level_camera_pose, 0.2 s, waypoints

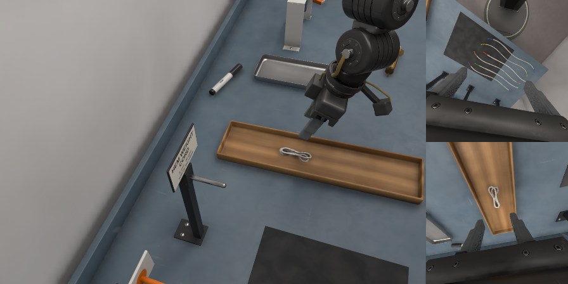R 146 583 519, -33 94 11, -33 0 -94, 50. L 157 312 29, 0 100 0, 0 0 -100, 110. Camera 1563, -7 77 64, 100 9 0
R536646380467594511467500406050 L539578257500600500500500400110

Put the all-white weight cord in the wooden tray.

R537645380467594511467500406050 L539578258
